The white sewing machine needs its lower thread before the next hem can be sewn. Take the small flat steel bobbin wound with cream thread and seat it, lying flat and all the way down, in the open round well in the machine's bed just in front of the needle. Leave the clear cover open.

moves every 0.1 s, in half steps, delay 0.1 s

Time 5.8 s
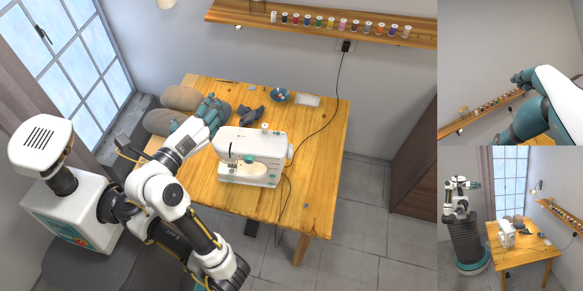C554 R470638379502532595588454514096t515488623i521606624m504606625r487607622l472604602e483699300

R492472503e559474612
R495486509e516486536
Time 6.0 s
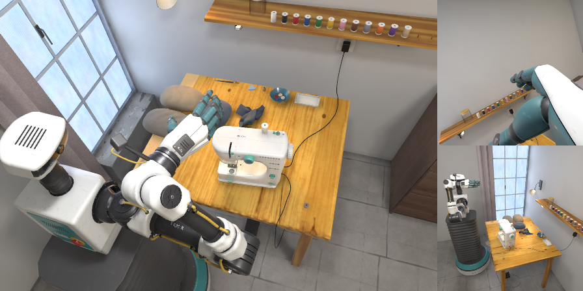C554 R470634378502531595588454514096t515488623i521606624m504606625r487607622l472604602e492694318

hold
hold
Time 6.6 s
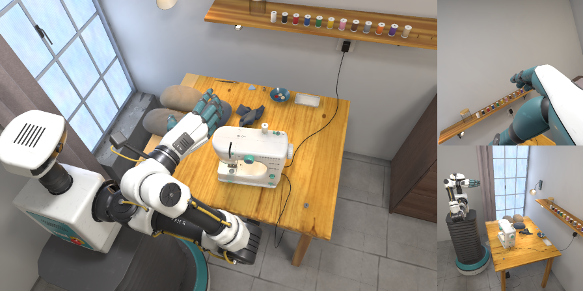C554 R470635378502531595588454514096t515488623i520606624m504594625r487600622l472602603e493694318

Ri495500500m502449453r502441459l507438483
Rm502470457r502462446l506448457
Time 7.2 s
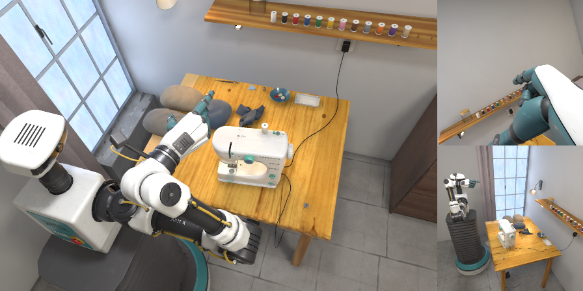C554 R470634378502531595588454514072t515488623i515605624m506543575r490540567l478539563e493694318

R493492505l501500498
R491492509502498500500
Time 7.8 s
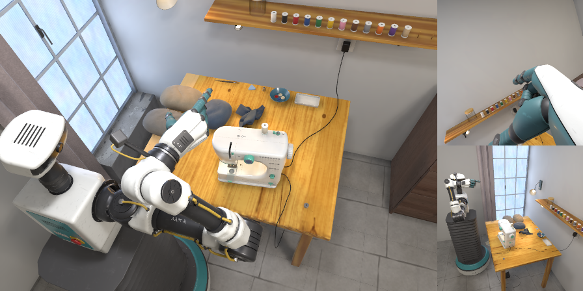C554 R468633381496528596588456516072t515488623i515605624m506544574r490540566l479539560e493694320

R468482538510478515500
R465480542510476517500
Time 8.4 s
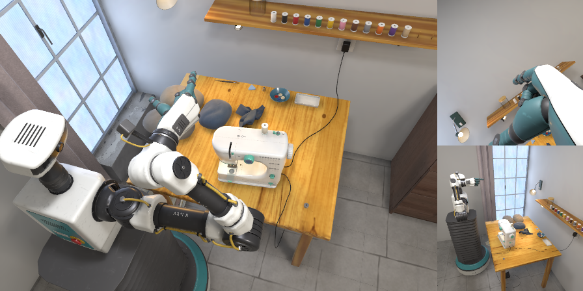C554 R457629393466513593589472536072t515488623i515605624m506544574r490540566l479539559e496694327

R445476549513458541500
R443476547512454547500
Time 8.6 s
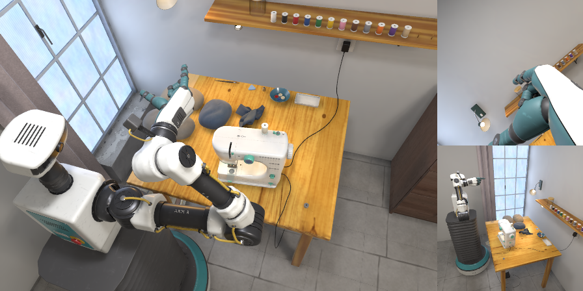C554 R452627397453503588586482547072t515488623i515605624m506544574r490540566l479539559e496694330

R443474545508450553500
R445472545507448562500
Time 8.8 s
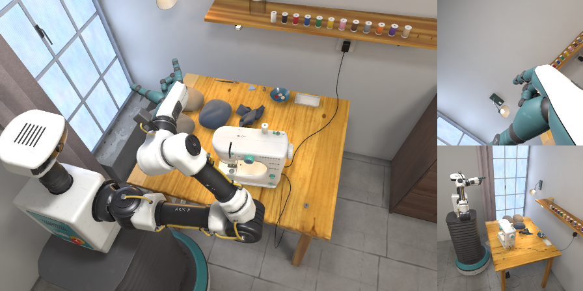C554 R446625400440492579580495560072t515488623i515605624m506544574r490540566l479539559e497695334

R449472542504444568500
R454472538502444572500
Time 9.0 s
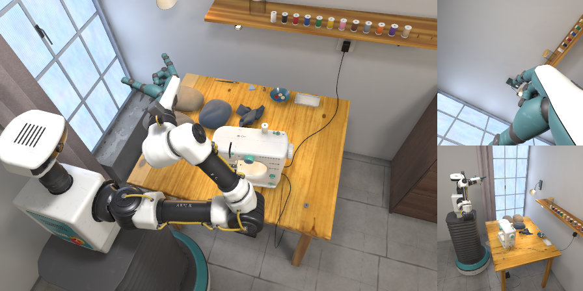C554 R441622404430476567567510574072t515488623i515605624m506544574r490540566l479539559e498697340

R464470532499442577500
R473470529496440583500
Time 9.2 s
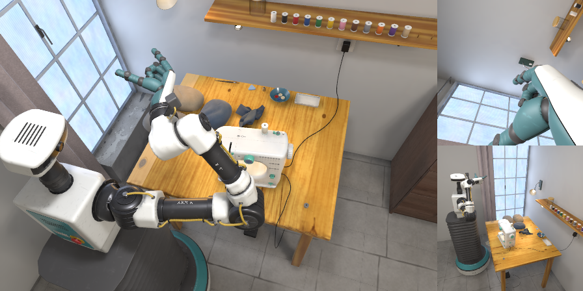C554 R439620406427462557553521582072t515488623i515605624m506544574r490540566l479539559e498698342

R485470530492438588500
R500474530489436592500
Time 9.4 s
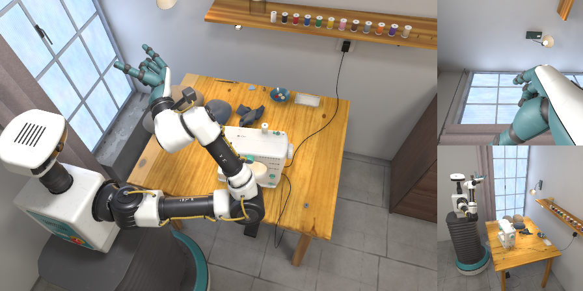C554 R437617408430443543528534590072t515488623i515605624m506544574r490540566l479539559e498701347

R512476533487434596500
R528482535485436598500
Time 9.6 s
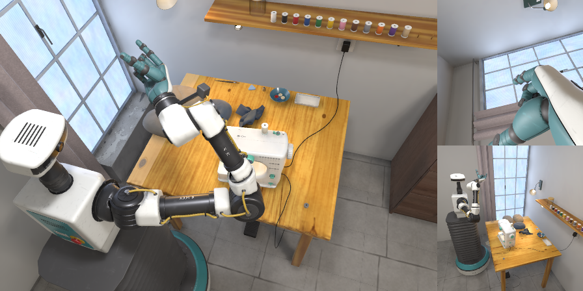C554 R439614411447420530488542590072t515488623i515605624m506544574r490540566l479539559e498708352

R538490536487438598500
R551500536487440598500
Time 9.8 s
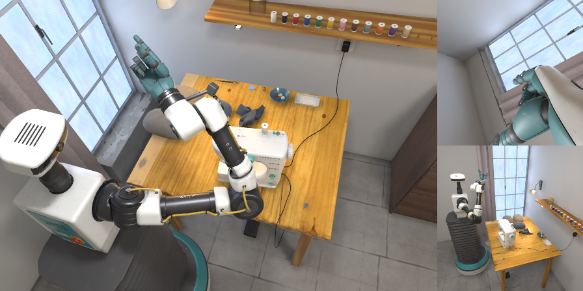C554 R442613413464411526464539585072t515488623i515605624m506544574r490540566l479539559e498710354

R559510537489440596500
R565520537493444593500
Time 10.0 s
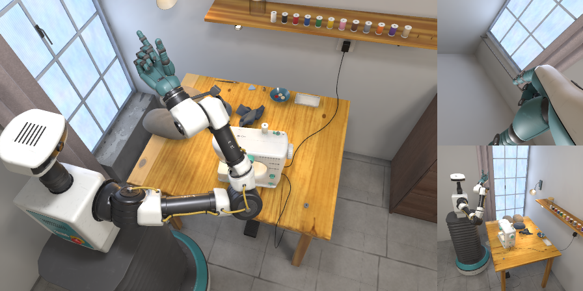C554 R451613417495403526432522570072t515488623i515605624m506544574r490540566l479539559e496718356

R571532536497446591500
R572544534499450591500
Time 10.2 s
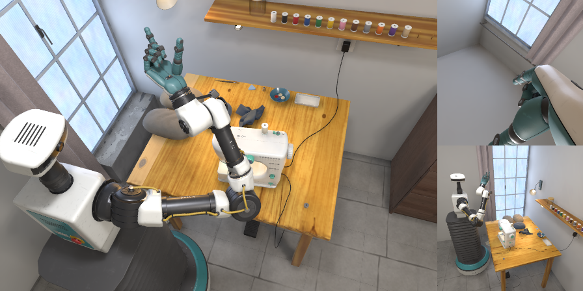C554 R457616420514405528420506560072t515488623i515605624m506544574r490540566l479539559e495721357

R576552529502452588500e481558490
R577560523506456588500e482554484
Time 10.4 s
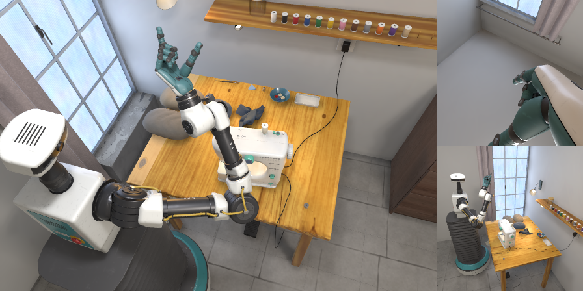C554 R467623424541415534413475542072t515488623i515605624m506544574r490540566l479539559e493730356

R579570519510458585500e476554485
R580582517514462585500e477554478
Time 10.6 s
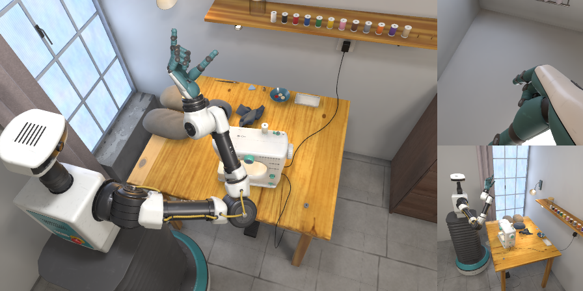C554 R476630426558429539419449529072t515488623i515605624m506544574r490540566l479539559e491735355

R580590511518466583500
R579598505519472580500
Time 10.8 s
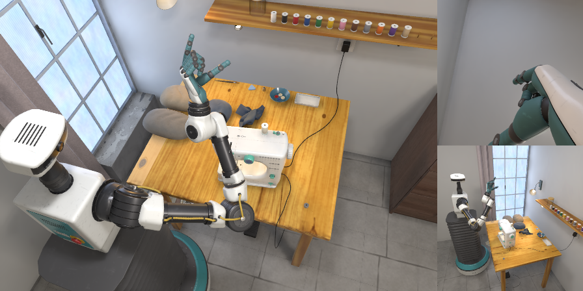C554 R485640428571445544433428517072t515488623i515605624m506544574r490540566l479539559e488740353

R578606497521478578500
R575614491523482576500
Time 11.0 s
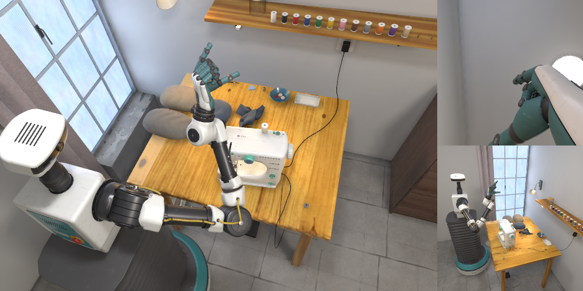C554 R493651428579462547453412507072t515488623i515605624m506544574r490540566l479539559e486745349

R573616485524488572500
R570622482524494570500
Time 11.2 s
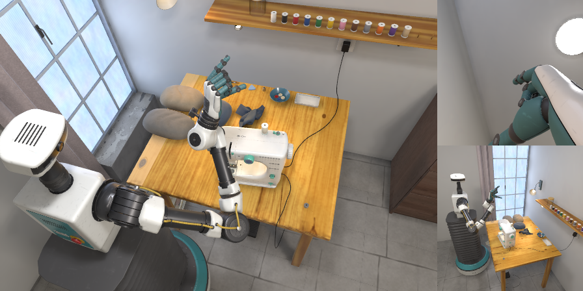C554 R501663427584477549475403498072t515488623i515605624m506544574r490540566l479539559e484748345

R563626474522500568500
R555628467522506564500
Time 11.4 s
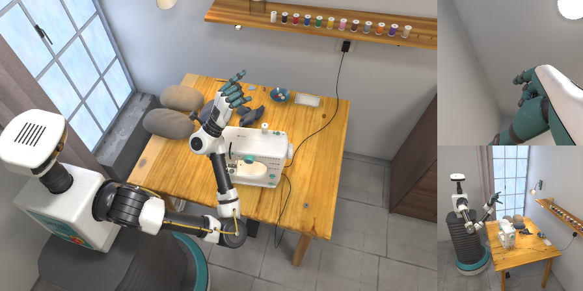C554 R508676424587493549498401490072t515488623i515605624m506544574r490540566l479539559e481751342

R548628462521510560500
R543624457518514554500
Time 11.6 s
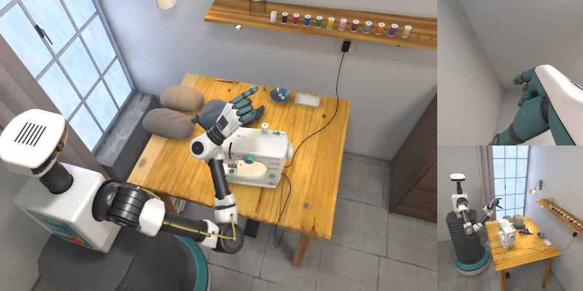C554 R511686422588504547513402485072t515488623i515605624m506544574r490540566l479539559e480753340

R535618452518518548500
R526612447515520545500
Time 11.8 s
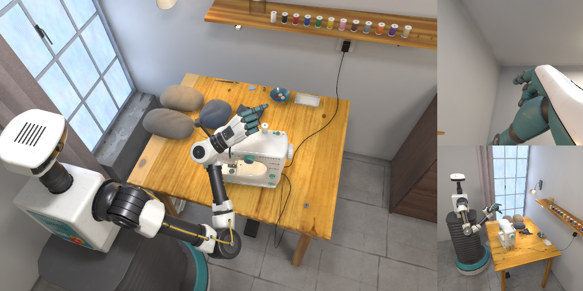C554 R516698417588517544529407478072t515488623i515605624m506544574r490540566l479539559e477755336

R520606445515522541500
R514598444512522537500
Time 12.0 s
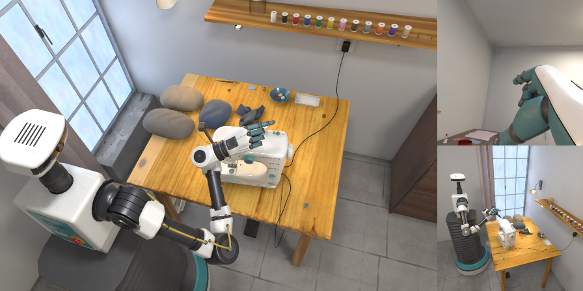C554 R518710412588527540540413471072t515488623i515605624m506544574r490540566l479539559e475757332

R508588445512522531500
R502578445509522527500
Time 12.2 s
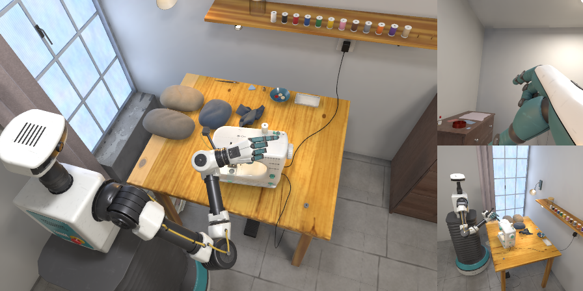C554 R520722405586537534549421462072t515488623i515605624m506544574r490540566l479539559e472758326

R500568448507522523500
R496560452506522519500
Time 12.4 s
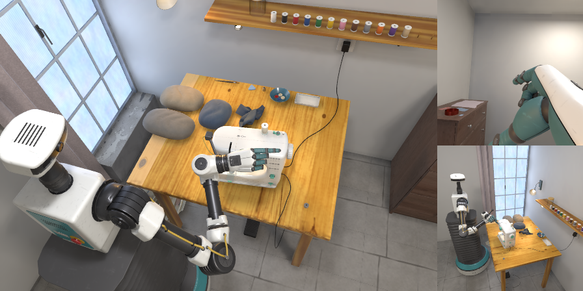C554 R520729399585543529552426457072t515488623i515605624m506544574r490540566l479539559e471758323

R495550458506520515500
R494542462504516514500
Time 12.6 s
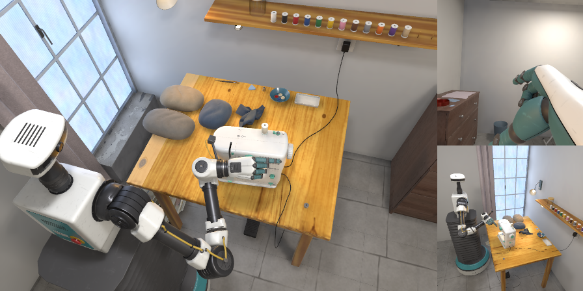C554 R520733396585546525552429453072t515488623i515605624m506544574r490540566l479539559e470758322

R494534468503514510500
R493524477501512508500
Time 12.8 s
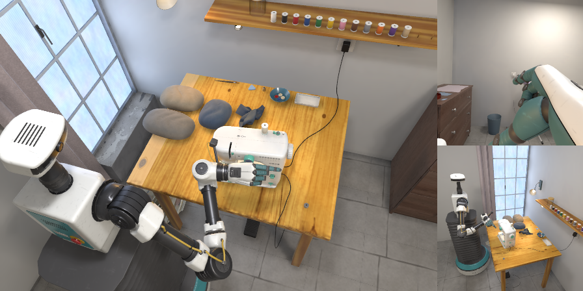C554 R520738392584549522553432449072t515488623i515605624m506544574r490540566l479539559e469759320

R494518483501508506500
R495508491500504504500
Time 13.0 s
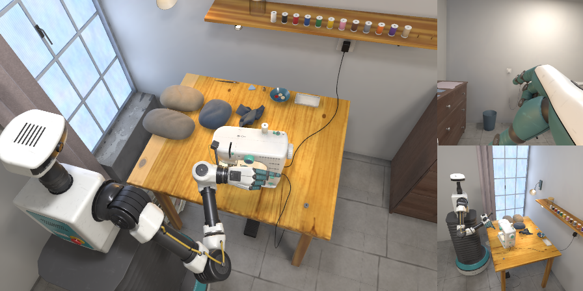C554 R519741389584552518553434447072t515488623i515605624m506544574r490540566l479539559e468759319

hold
hold
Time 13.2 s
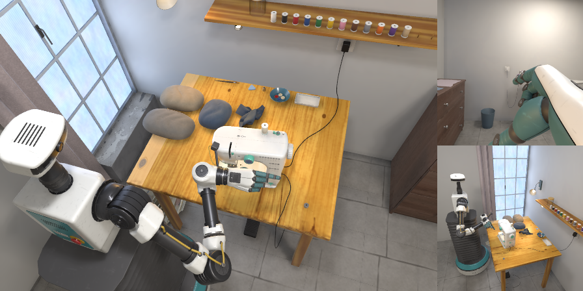C554 R519741388583552518553434446072t515488623i515605624m506544574r490540566l479539559e468758318

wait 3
R496496504
R495496505
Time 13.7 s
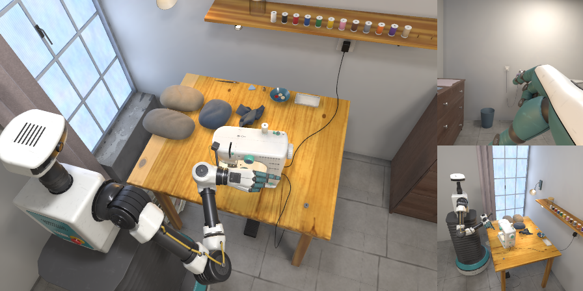C554 R519741388583552518553434446072t515488623i515605624m506544574r490540566l479539559e468758318

hold
hold
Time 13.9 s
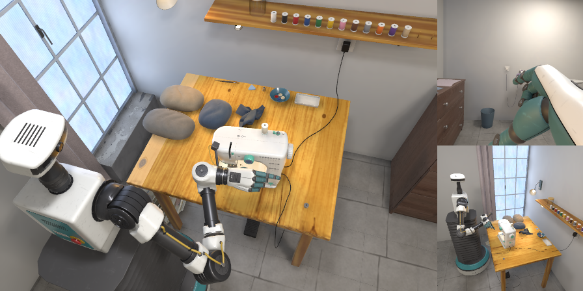C554 R519741388583552518553434446072t515488623i515605624m506544574r490540566l479539559e468759319

hold
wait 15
R511514505502502504500t500503501i500494502
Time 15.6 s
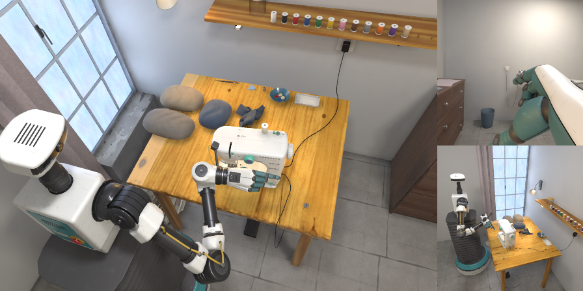C554 R519741388583552518553434446072t515488623i515605624m506544574r490540566l479539559e467759319

R525536507505502509500t500512502i500483502
R545562509512502515500t500511501
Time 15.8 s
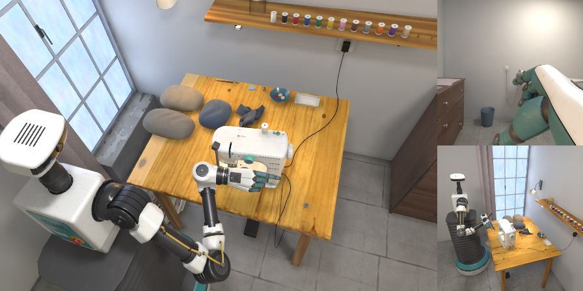C554 R520743389583553518553436445069t515489623i515602625m506544574r490540566l479539559e467759319

R559580509518502520500t500512500i500489500
R571592506525504521500t500509499i500498499
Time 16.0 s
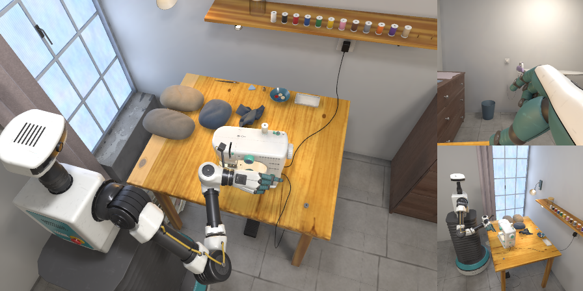C554 R526752390579558521557443441051t515500625i515588626m506544574r490540566l479539559e469757318

R573594502527504521500t500504500i500497500
R572596496529504521500t500502500i500499500
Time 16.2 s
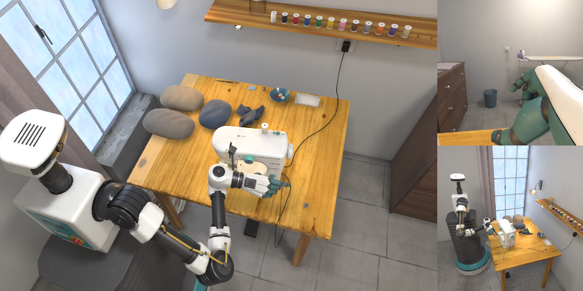C554 R534761390575561525560453435046t515505624i515587625m506544574r490540566l479539559e471754317

R570596492528502519500t500508500i500493500m500500499r500500499
R569600488528502519500t500504500i500499500m500499500r501500500
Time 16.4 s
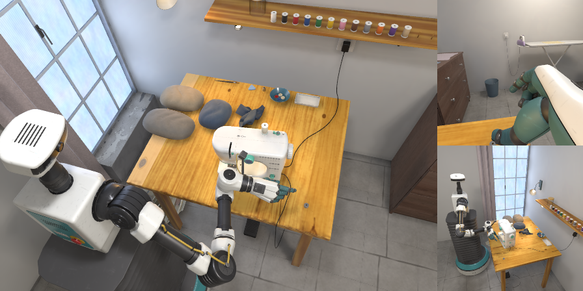C554 R541771390571563530562463431043t515506624i515585626m506544574r490540566l479539559e473752315

R565600484526500519500t500508500i500492500m500500499r500500499
R563604485523496522500t500499500i500502500m500500501r500501500
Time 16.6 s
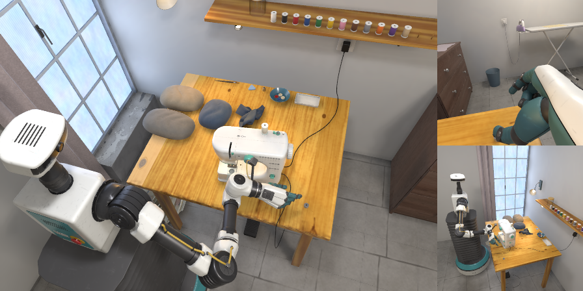C554 R547781388568565536564473428038t515510624i515583626m506543574r490540566l479539559e473751315

R559604485521494522500
R551604492519490522500r500500501
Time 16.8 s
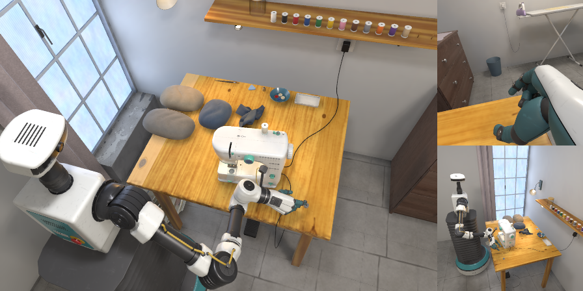C554 R553791387562567541567483427039t515510624i515583626m506544574r490541566l479539559e472752314

R542596499518488520500t500498500i500502500
R531574506516488516500
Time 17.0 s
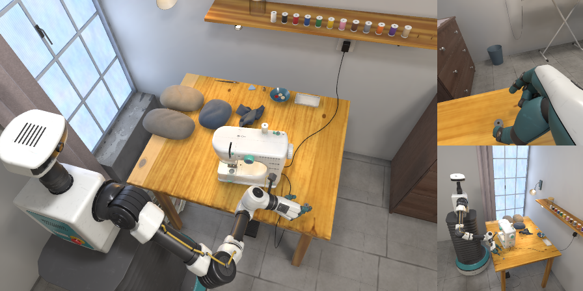C554 R557801387556568547570492429041t515509624i515585626m506544575r490540566l479539559e471754316

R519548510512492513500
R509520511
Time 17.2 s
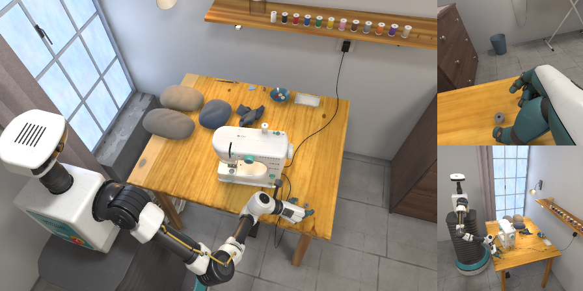C554 R559806387552568551572497430041t515508624i515585626m506544575r490540566l479539559e470755317

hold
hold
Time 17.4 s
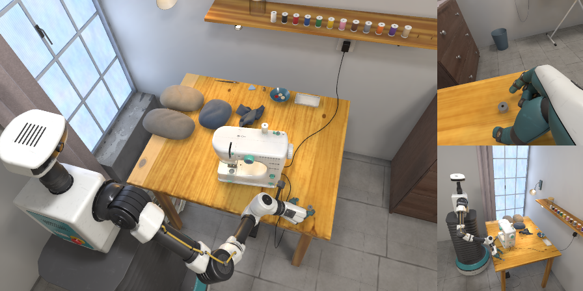C554 R560808388551568553572500431041t515508624i515585626m506544575r490540566l479539559e470756318

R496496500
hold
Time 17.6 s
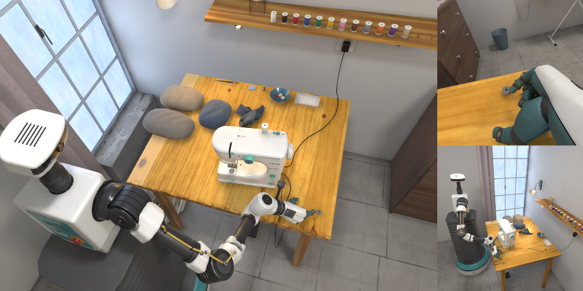C554 R560808388550568553572500431041t515508624i515585626m506544575r490540566l479539559e470757319

R505496495t500505500i500496500
R518498486
R535498476i500496500
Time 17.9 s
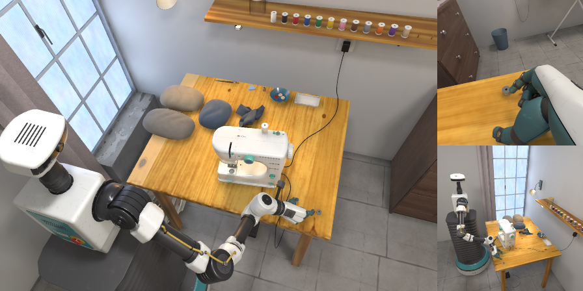C554 R561808388550568553573500431038t515510624i515583626m506544575r490540566l479539559e471756318

R546500466t500507500i500493500m500500499r500500499
R546498466502500500500t500501500i500499500
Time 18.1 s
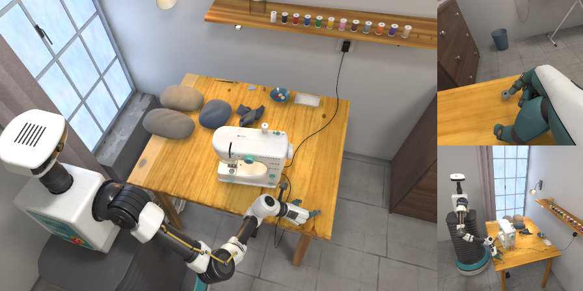C554 R563808386550568553573500431035t515512624i515581626m506544575r490540566l479539559e471755318

R537496472t500507499i500492499m500500498l500500499
R520496482t500498500i500502500m500500501l500500501
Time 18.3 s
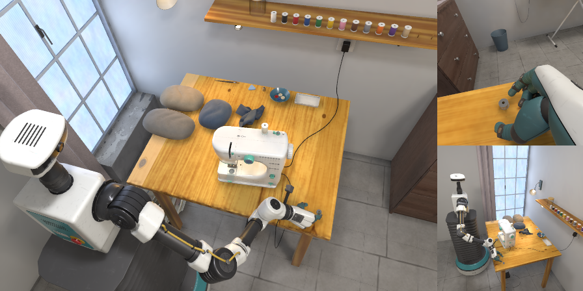C554 R568808383550568553573500431030t515516624i515578626m506544574r490540566l479539559e473753318

Rm500500501l500500501
R500496498m500500501r500500501
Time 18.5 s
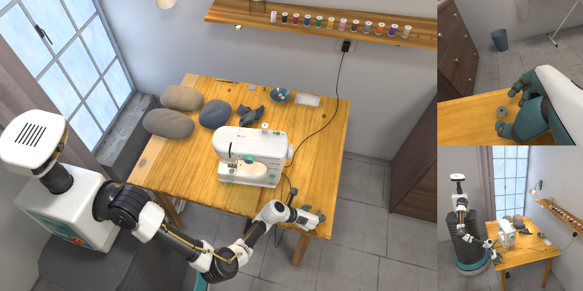C554 R571808380550568554573500431029t515517624i515577625m506543574r490540566l478539559e474752318

Rt500498500
hold
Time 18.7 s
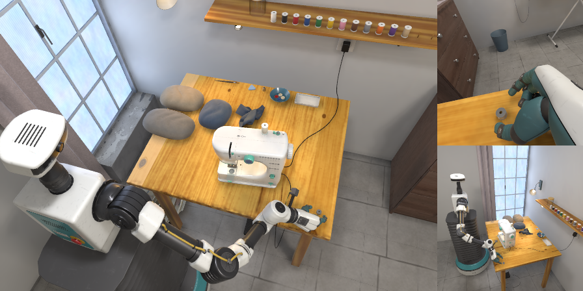C554 R571808380550568553573500431033t515514624i515580626m506544575r490540566l478539560e474752318

hold
hold
R498498500
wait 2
